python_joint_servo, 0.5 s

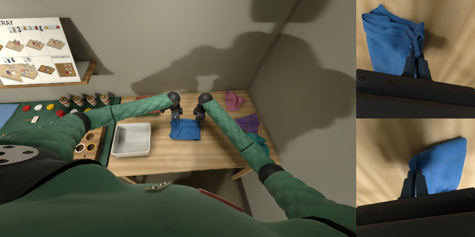R joints 27 16 -49 91 40 -96 -53, 674 9 846, -11 12 -99, -98 -19 9, 5. L joints 35 39 -64 100 56 -80 -27, 648 142 847, -6 -15 -99, 98 17 -9, 6. Torso joints 932. Base. Camera 132 19 1678, 53 13 -84, 23 -97 0
right.servo_j([0.477, 0.287, -0.848, 1.586, 0.702, -1.680, -0.924])
right.gripper.move(0.005)
left.servo_j([0.612, 0.676, -1.119, 1.752, 0.974, -1.388, -0.475])
left.gripper.move(0.006)
torso.move(0.932)
base.move(0.000, 0.000, 0.000)

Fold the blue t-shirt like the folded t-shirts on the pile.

right.servo_j([0.456, 0.315, -0.845, 1.672, 0.692, -1.694, -0.895])
right.gripper.move(0.000)
left.servo_j([0.603, 0.697, -1.118, 1.826, 0.940, -1.400, -0.418])
